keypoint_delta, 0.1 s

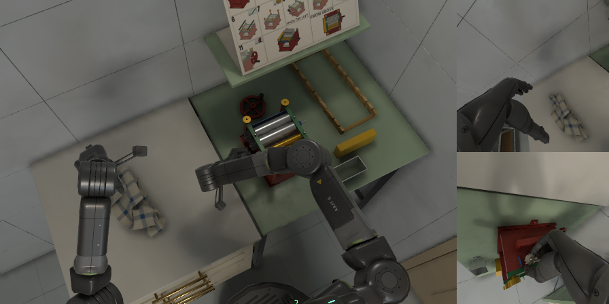R 65 1217 518, 95 17 25, -29 76 59, 14, tips 15 27 124, 16 67 125, 7 44 71, -10 40 63, -21 39 57. L -331 942 381, 0 100 0, 56 0 -83, 96, tips 15 12 123, 21 -106 124, 4 -106 125, -13 -107 122, -28 -104 102. Base. Camera 1329, -3 91 42, 100 3 0

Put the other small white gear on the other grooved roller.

R500500500501497497499503503t500498500i499502501m499500502r500500502l500500502 L500500500t500500500 B500500500
